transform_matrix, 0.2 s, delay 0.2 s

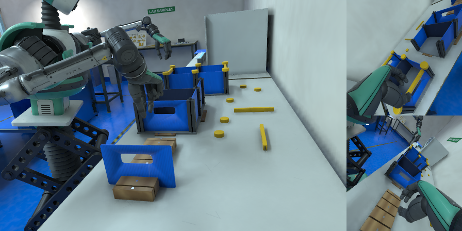R 346 -348 966, 4 7 -100, 35 94 8, 18, tips 15 30 124, 24 63 125, 6 63 125, -10 40 66, -21 39 59. L 500 431 1009, 0 -1 -100, -70 71 0, 26, tips 15 -26 124, 23 -67 126, 6 -67 125, -10 -40 66, -21 -39 59. Base. Camera 344 -993 1184, 11 93 -35, 98 -16 -10
right matrix: -0.937 0.346 0.039 0.346 0.348 0.935 0.066 -0.348 -0.014 0.075 -0.997 0.966; gripper: 0.018; thumb: 0.015 0.030 0.124; index: 0.024 0.063 0.125; middle: 0.006 0.063 0.125; ring: -0.010 0.040 0.066; little: -0.021 0.039 0.059
left matrix: -0.710 -0.704 -0.001 0.500 -0.704 0.710 -0.008 0.431 0.006 -0.005 -1.000 1.009; gripper: 0.026; thumb: 0.015 -0.026 0.124; index: 0.023 -0.067 0.126; middle: 0.006 -0.067 0.125; ring: -0.010 -0.040 0.066; little: -0.021 -0.039 0.059
base: 0.000 0.000 0.000

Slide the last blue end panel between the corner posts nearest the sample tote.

right matrix: -0.933 0.359 0.023 0.310 0.360 0.931 0.059 -0.447 0.000 0.063 -0.998 0.957; middle: 0.006 0.064 0.125; ring: -0.010 0.040 0.065
left matrix: -0.711 -0.704 -0.001 0.500 -0.704 0.710 -0.007 0.431 0.005 -0.004 -1.000 1.008; thumb: 0.015 -0.027 0.124; ring: -0.010 -0.040 0.067; little: -0.021 -0.038 0.060
